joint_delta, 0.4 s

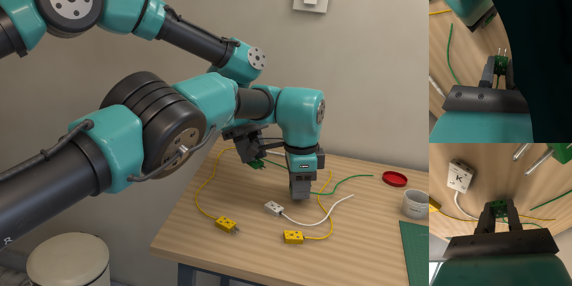R joints -19 80 36 -27 67 -117, 848 -8 32, 11 -7 -99, 56 83 0, 25. L joints -6 62 57 19 59 -91, 795 96 77, 4 -60 -80, -100 -6 0, 24. Camera 247 -541 537, 50 73 -46, 84 -54 6

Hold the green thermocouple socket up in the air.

R498491526489504673488 L500500500500500500488
